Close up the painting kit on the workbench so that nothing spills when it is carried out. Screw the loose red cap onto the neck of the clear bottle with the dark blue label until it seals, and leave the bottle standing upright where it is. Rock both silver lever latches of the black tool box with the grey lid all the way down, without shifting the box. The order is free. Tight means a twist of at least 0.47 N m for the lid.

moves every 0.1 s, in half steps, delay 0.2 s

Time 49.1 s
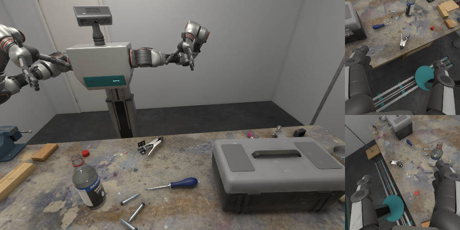C532 R379543404577561482463520409126t500425645i523574647m500574647r477574647e278571431 L506556475464567435411496545126t500576645i523426647m500426647r477426647e525571575

hold
B500505506
B500517520
B500531538
B501543552
B504549558
B505547556
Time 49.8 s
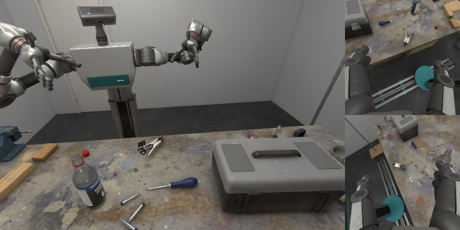C532 R396543404579560488471520407126t500425645i523574647m500574647r477574647e291571425 L518555485470568433408497538126t500576645i523426647m500426647r477426647e529571584

B505538546
B505524530
B502509512
hold
hold
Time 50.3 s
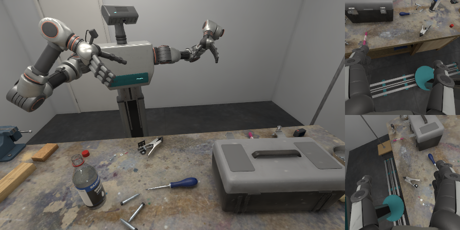C532 R442543409579561502487520403126t500425645i523574647m500574647r477574647e335571410 L548557509481567428403496522126t500576645i523426647m500426647r477426647e540571609

hold
hold
hold
hold
hold
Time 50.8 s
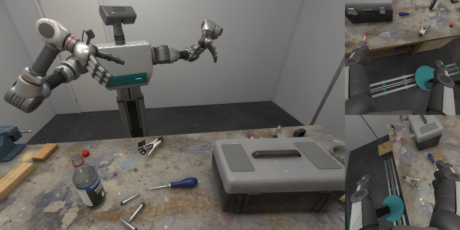C532 R439543408579561501486520403126t500425645i523574647m500574647r477574647e334571410 L546556508481567429403496523126t500576645i523426647m500426647r477426647e540571610

hold
Ri500503499r500503499
Ri500511495r500511495
Ri500517491r500517491
Ri500519489r500519489
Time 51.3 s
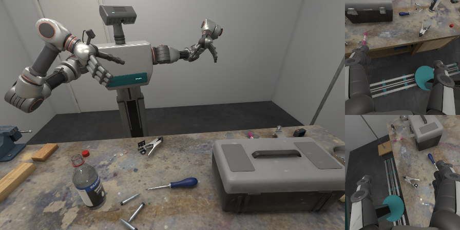C532 R439543408579561501486520403126t500425645i523575646m500574647r477575646e335571410 L546556508481567429403496523126t500576645i523426647m500426647r477426647e540571610

Ri500517489r500517489
Ri500512491r500512491
Ri500509493r500509493
hold
Rt500501500 Lt500499500i500501500m500501500r500501500
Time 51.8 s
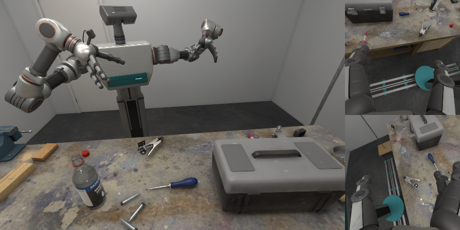C532 R439543408579561501486520403126t500424645i523598633m500574647r477598633e335571410 L546556508481567429403496523126t500576645i523426647m500426647r477426647e540571610

R492510499493494503500t500506500m500494500 L486504484498502500500t500494500i500506500m500506500r500506500
R480524499485486508500t500512500m500489500 L464512458496502501500t500488500i500512500m500512500r500512500
R470538497476480512500t500512500m500489500 L444520432495504503500t500488500i500512500m500512500r500512500
R463548494469474515500t500510499m500489499 L432524418493506503500t500495501i500501500m500501500r500501500
R459554493465468517500t500508499m500489499 L427524411491506503500t500489502i500504501m500504501r500504501
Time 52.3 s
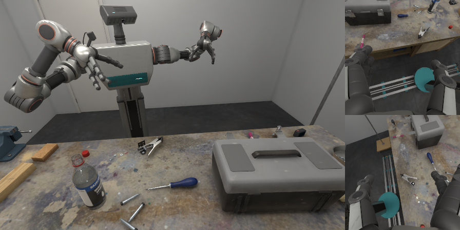C532 R437547408577564502493512401116t500432646i523603629m500566647r477603629e333572410 L541558502480566428403496524116t500568645i523435647m500435647r477435647e541571609

R456556495467466517500t500506500m500489500 L426526409491506505500t500501500i500502500m500502500r500502500
R456556497468466519500t500506500m500488500 L424526408489506504500t500500499e557476438
R456556497468464519500t500506500m500487500 L424526408489506502500t500501498
R458556495469462517500t500508500m500488500 L424526408491506503500t500492500i500503500m500503500r500503500
R457556493471462518500t500508500m500489500 L424526408491506505500t500499499i500500499m500500499r500500499
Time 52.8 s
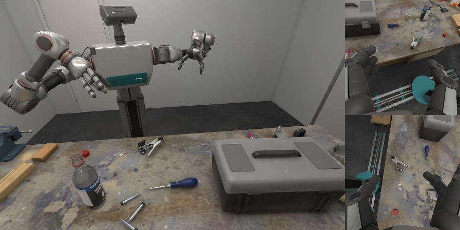C532 R425562407565576502523482404089t500442645i523603629m500549647r477603629e324575414 L521565478474560424405495530106t500563646i523440647m500440647r477440647e554565597

R456556495472460520500t500509500m500495500 L424526408489504504500t500496501i500502500m500502500r500502500
R456558497472460520500t500509500m500496500 L424526408489504502500t500503500i500499500m500499500r500499500
R456556495475458518500t500509500 L424526408489506502500t500502499i500499500m500499500r500499500
R456556495477458518500t500509500m500498500 L424526408491506503500t500502499e528472342
R456556495477458518500t500498500m500498500 L424528406491504503500
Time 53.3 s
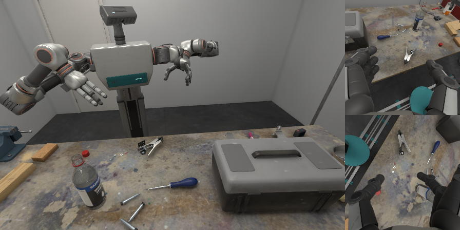C532 R412578406550586501560466428067t500453645i523603629m500538647r477603629e316578418 L500572453468553421406496535102t500560646i523441647m500441647r477441647e570555565

R456558497479456519500t500506499i500498501m500486498r500498501 L424528406489504502500
R456556497483456519500t500502500i500500499m500499500r500499500e469502517 L424528408489504504500
R458556495483456517500t500504499i500501499m500502500r500501499e467488517 L426528409489504502500
R458556495483454517500t500504500i500502499e471494518 L426530407491504503500
R458556497485454518500t500503500r500501499 L426534407491504503500
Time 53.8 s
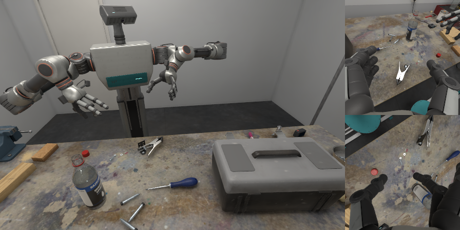C532 R400594405534594501589469466054t500459645i523601630m500531646r477601630e308581423 L479579428462545419409496540104t500561645i523440647m500440647r477440647e572551523

R458558495487454518500 L428538407489504502500
R458558495489454518500 L430540407489502502500
R458558495491454519500 L432540410489502502500e442546407
R460558497493452519500 L432544410489504502500e437548417
R464558498495454519500 L434546410489504502500e435554427
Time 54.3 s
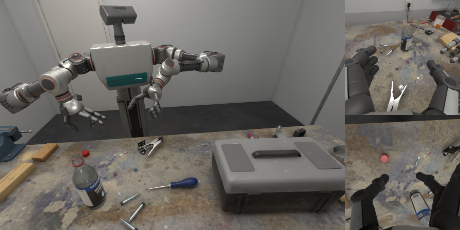C532 R388610404517599501598483511056t500462645i523602630m500536646r477602629e302582428 L459589403458537417411497545104t500561645i523440647m500440647r477440647e560560490

R468556497495458517500 L435550412489502502500e434554434
R474552496496466513500 L442548420491502503500e436548445
R480550499498476510500 L450544431491502503500e440544456
R488546500499486506500 L462538445493502503500e454546472
R496540501 L473530457494500501500e460552483
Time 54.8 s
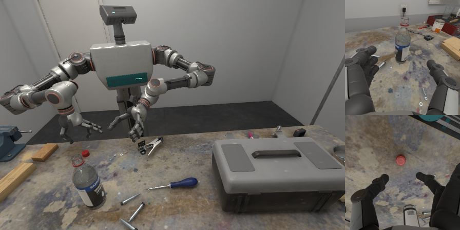C532 R379625403501600500588499548056t500462645i523602630m500536646r477602629e299585431 L441601381454529416412499548104t500561645i523440647m500440647r477440647e542572471

R500526500 L484520471e473538492
R500512500 Le490518498
hold
L500500500
hold
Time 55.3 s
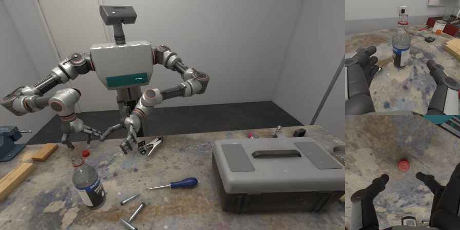C532 R378633403499600500586500551056t500462645i523602630m500536646r477602629e299588433 L436606373453526416413500549104t500562645i523440647m500440647r477440647e533581467

hold
R502508500t500503500m500497500 L491520480t500496500i500503500m500503500r500503500e482526497
R502518502m500495500 L480540458t500494500i500505500m500505500r500505500e459552491
R500526502t500511498i500498501m500484497r500498502 L471554443e439564488
R500530502t500501500i500501499m500499500r500501500 L466558434i500505500m500505500r500505500e426562484
